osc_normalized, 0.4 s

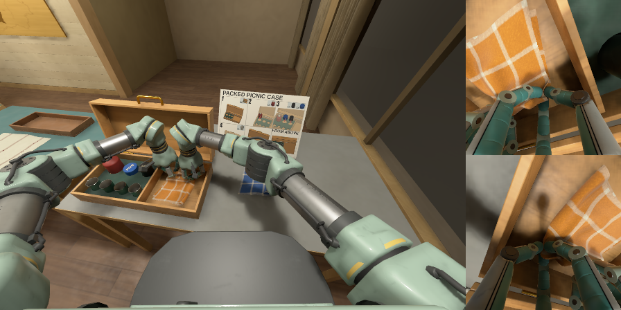R 518 169 834, 0 5 -100, 16 99 5, 4, tips 0 -9 146, 9 5 145, -9 6 146. L 533 266 834, -1 -5 -100, 16 99 -5, 4, tips 0 11 145, 9 -5 144, -8 -4 144. Base. Head 0 46. Camera 108 2 1391, 69 -1 -72, -1 -100 0

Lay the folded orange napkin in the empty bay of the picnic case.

[0.000, 0.000, 0.000, 0.000, 0.000, 0.000, 0.95, 0.000, -0.087, 0.024, 0.082, 0.050, 0.032, -0.085, 0.049, 0.032, 0.000, 0.000, 0.000, 0.000, 0.000, 0.000, 0.89, 0.000, 0.071, 0.022, 0.066, -0.038, 0.028, -0.073, -0.045, 0.026, 0.000, 0.000, 0.000, 0.000, 0.000]
